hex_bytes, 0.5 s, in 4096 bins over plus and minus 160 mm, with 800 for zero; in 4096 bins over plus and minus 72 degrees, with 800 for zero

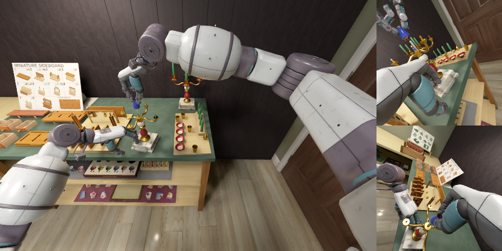R -225 293 531, -6 100 2, -87 -6 49, 3, tips 22 42 153, 24 75 155, 9 55 79. L -295 521 471, 24 94 23, -69 33 -64, 61, tips 22 -17 153, 30 -99 155, 6 -99 155. Base. Head -24 40. Camera 565, 0 64 77, 100 0 0

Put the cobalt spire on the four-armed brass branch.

8007FC88B800800800FFF8008008008008008008008008008008008008008008007DB8008008008008008007F47F9805800800800800800
